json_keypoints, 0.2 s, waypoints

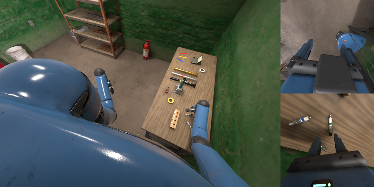R 606 -230 62, 12 -13 -98, 73 68 0, 44. L 361 545 177, 0 0 -100, 0 -100 0, 94. Base. Camera 88 36 918, 45 27 -85, 52 -86 0
{"right": {"points": [592.3, -214.4, 179.9, 582.9, -251.4, 61.7, 630.0, -207.9, 61.7]}, "left": {"points": [360.8, 545.0, 297.5, 360.8, 487.9, 177.5, 360.8, 601.9, 177.4]}, "base": [0.0, 0.0, 0.000]}

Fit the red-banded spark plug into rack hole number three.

{"right": {"points": [597.3, -252.5, 175.2, 593.8, -290.6, 57.0, 633.5, -240.2, 57.1]}, "left": {"points": [361.3, 544.6, 297.6, 361.2, 487.6, 177.6, 361.2, 601.6, 177.6]}, "base": [0.2, -0.1, 0.001]}
